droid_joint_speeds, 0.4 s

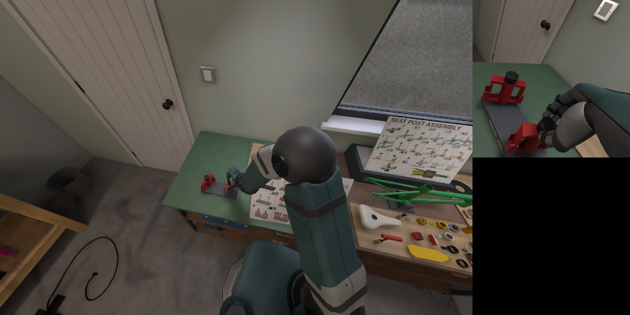R joints -50 35 128 -27 16, 363 403 133, -5 21 -98, 79 60 9, 19, tips 14 30 124, 24 64 125, 6 64 125. Torso joints 713. Base. Head 25 52. Camera 8 205 858, 56 26 -79, 42 -91 0

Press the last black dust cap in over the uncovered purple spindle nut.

[0.00, 0.12, -0.04, -0.08, 0.00, 0.96, 0.000, 0.000, 0.000, 0.000, 0.000, 0.000, 0.000, 0.000, 0.000, -0.001, 0.000, 0.000, 0.000, 0.00, 0.00]
